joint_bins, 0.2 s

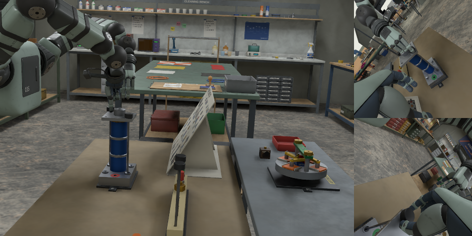R joints 138 24 44 113 7 -36 -86, 398 -12 236, 1 3 -100, -22 98 3, 10, tips 13 24 104, 13 57 105, 6 38 53, -9 36 47. L joints 145 57 46 120 39 -32 -89, 412 172 251, 0 0 -100, -26 97 0, 52, tips 12 -7 105, 20 -71 105, 5 -71 105, -9 -34 55. Torso joints 708. Base. Camera 677 -1355 502, -4 98 -21, 100 5 4

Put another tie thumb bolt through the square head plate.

140 135 133 159 147 189 193 0 128 128 128 128 128 128 128 128 128 128 128 128 128 128 128 128 128 128 128 164 128 128 128 128 128 128 128 128 128 128 128 128 128 128 128 128
